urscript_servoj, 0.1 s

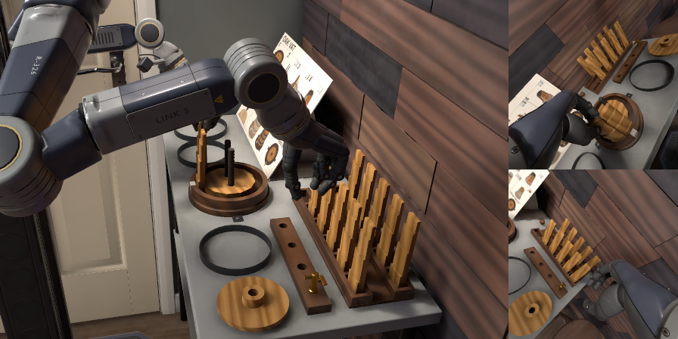R joints 102 57 -85 110 71 -69 -18, 397 -371 274, 0 0 -100, 94 34 0, 26, tips 15 26 124, 24 67 125, 6 67 125, -10 40 66, -21 39 59. L joints 11 -33 -15 127 12 -59 -30, 302 103 165, 4 -4 -100, -89 45 -5, 4, tips 15 -36 124, 24 -54 126, 7 -56 125, -10 -43 56, -22 -41 51. Torso joints 789. Base. Camera 149 -1027 703, 21 84 -50, 97 -23 3
servoj([1.7828, 0.9927, -1.4853, 1.9169, 1.2337, -1.2095, -0.3167]) # right
rq_move(187) # right
set_thumb([0.015, 0.026, 0.124]) # right
set_index([0.024, 0.067, 0.125]) # right
set_middle([0.006, 0.067, 0.125]) # right
set_ring([-0.010, 0.040, 0.066]) # right
set_little([-0.021, 0.039, 0.059]) # right
servoj([0.1836, -0.5798, -0.2588, 2.2185, 0.2071, -1.0376, -0.5246]) # left
rq_move(243) # left
set_thumb([0.015, -0.036, 0.124]) # left
set_index([0.024, -0.054, 0.126]) # left
set_middle([0.007, -0.056, 0.125]) # left
set_ring([-0.010, -0.043, 0.056]) # left
set_little([-0.022, -0.041, 0.051]) # left
set_torso([0.789])
set_base([0.000, 0.000, 0.0000])

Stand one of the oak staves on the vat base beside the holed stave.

set_thumb([0.015, 0.027, 0.124]) # right
set_little([-0.021, 0.039, 0.060]) # right
servoj([0.1967, -0.5433, -0.3084, 2.1908, 0.1399, -1.0638, -0.4695]) # left
rq_move(255) # left
set_thumb([0.018, -0.052, 0.118]) # left
set_index([0.022, -0.045, 0.123]) # left
set_middle([0.006, -0.049, 0.122]) # left
set_little([-0.021, -0.041, 0.051]) # left
